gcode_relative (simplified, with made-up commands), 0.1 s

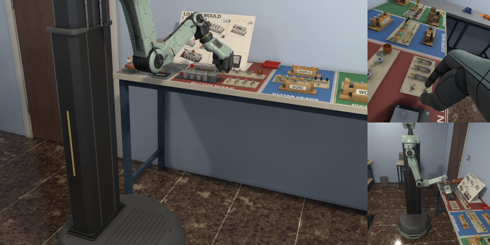R 299 494 68, 0 34 -94, 98 -18 -6, 6, tips 19 38 148, 21 74 150, 8 53 89, -13 48 79. Base. Camera 758 -1225 555, -33 86 -40, 93 36 2

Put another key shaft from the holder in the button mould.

G91 G1 X14.3 Y1.2 Z-0.7 A-0.1 B0.2 C0.1 S6.3
